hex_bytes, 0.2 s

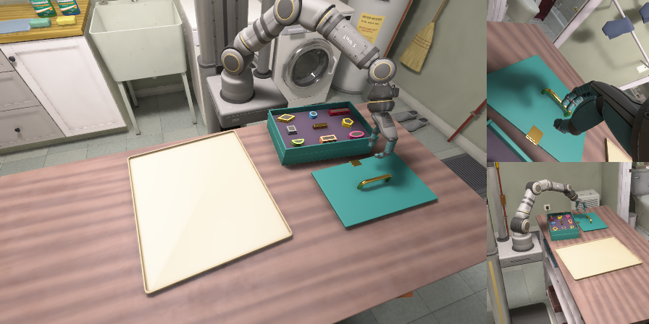R 399 512 490, -6 100 -1, 27 0 -96, 27, tips 13 20 104, 20 59 105, 5 59 105. Base. Camera 1478, 1 76 65, 100 -2 0

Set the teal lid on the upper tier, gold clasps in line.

7C59738B57F88587D2A96800800800800800800800800800800800800
